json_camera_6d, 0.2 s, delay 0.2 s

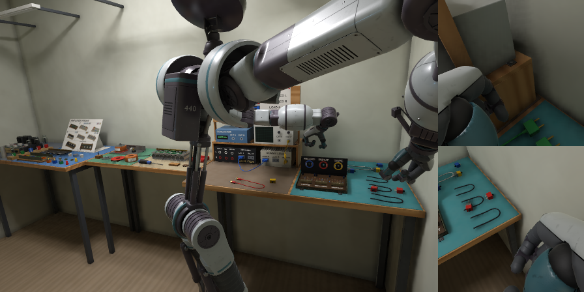R 535 108 827, -38 71 60, 91 17 39, 10, tips 24 37 133, 26 80 135, 9 54 93. L 573 11 1566, 31 84 44, 69 12 -71, 25, tips 24 -27 133, 25 -90 135, 9 -54 93. Base. Camera 1383, -6 -97 -24
{"right": {"position": [0.535, 0.108, 0.827], "rotation": [-0.174, -0.689, 0.704, 0.908, 0.165, 0.386], "gripper": 0.010, "thumb": [0.024, 0.037, 0.133], "index": [0.026, 0.080, 0.135], "middle": [0.009, 0.054, 0.093]}, "left": {"position": [0.573, 0.011, 1.566], "rotation": [0.651, -0.524, 0.549, 0.694, 0.118, -0.710], "gripper": 0.025, "thumb": [0.024, -0.027, 0.133], "index": [0.025, -0.090, 0.135], "middle": [0.009, -0.054, 0.093]}, "base": [0.000, 0.000, 0.000]}

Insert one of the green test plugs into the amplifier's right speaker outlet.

{"right": {"position": [0.535, 0.108, 0.827], "rotation": [-0.173, -0.690, 0.702, 0.908, 0.165, 0.386], "gripper": 0.010, "thumb": [0.024, 0.037, 0.133], "index": [0.026, 0.079, 0.135], "middle": [0.009, 0.054, 0.093]}, "left": {"position": [0.586, 0.064, 1.597], "rotation": [0.639, -0.523, 0.564, 0.712, 0.122, -0.692], "gripper": 0.025, "thumb": [0.024, -0.027, 0.133], "index": [0.025, -0.090, 0.135], "middle": [0.009, -0.054, 0.093]}, "base": [0.000, 0.000, 0.000]}
